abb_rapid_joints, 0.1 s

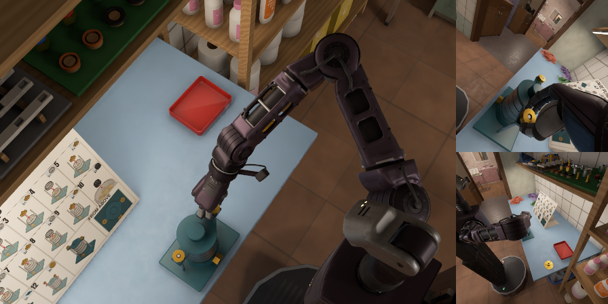R joints 113 35 -124 119 112 -29 -22, 395 -3 171, 0 -1 -100, 4 100 -1, 21, tips 13 22 105, 20 55 105, 5 55 105, -8 34 48, -18 33 44. Torso joints 680. Base. Camera 160 277 1305, 24 -33 -91, -81 -59 1
MoveAbsJ [113.2,35.2,-123.8,119.2,112.1,-28.7,-21.6], vmax, fine, tool0;
g_MoveTo 20.7;
Set_thumb [13.4,21.7,104.6];
Set_index [20.3,54.9,105.1];
Set_middle [5.1,55.1,105.0];
Set_ring [-8.0,34.0,48.0];
Set_little [-17.9,33.4,44.0];
Set_torso [679.8];
Set_base [0.0,0.0,0.0];

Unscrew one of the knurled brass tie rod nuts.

MoveAbsJ [107.8,36.4,-116.9,115.6,117.8,-36.8,-34.7], vmax, fine, tool0;
g_MoveTo 5.9;
Set_thumb [12.1,35.6,100.6];
Set_index [19.2,48.7,103.3];
Set_middle [5.1,48.7,102.3];
Set_ring [-8.1,34.1,47.6];
Set_little [-17.7,33.4,43.9];
